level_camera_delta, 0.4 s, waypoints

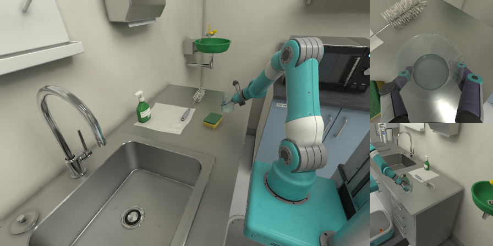R 235 468 869, -34 67 66, 89 0 46, 62, tips 0 -40 122, 10 37 123, -10 36 123. Camera 1429, -1 57 82, 100 2 0

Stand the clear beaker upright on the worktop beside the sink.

R500509499500500500485t500524496i500480497m500480497
